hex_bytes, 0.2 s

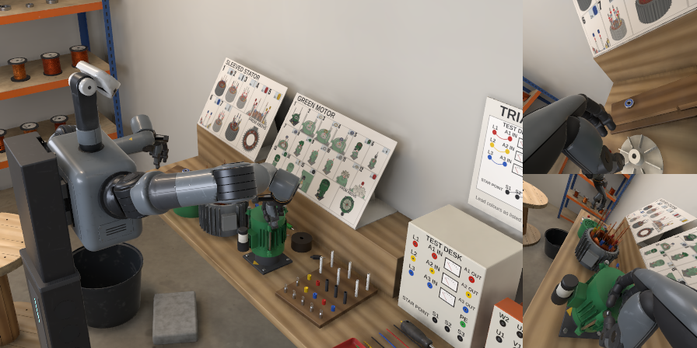R 34 1110 1705, 0 100 -1, -19 1 98, 4, tips 18 32 108, 25 61 109, 6 44 75, -13 40 66. L -387 1173 2235, 0 100 -1, -21 -1 -98, 36, tips 17 -20 123, 26 -73 125, 6 -73 125, -13 -40 67. Base. Camera 1292, 0 48 88, 100 0 0

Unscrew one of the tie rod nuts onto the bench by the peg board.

7FD7F67F77ED80C9DBF3F8008008008008008008008008008008008008008008008008008009EE800800800800800800800800800800800800800800800
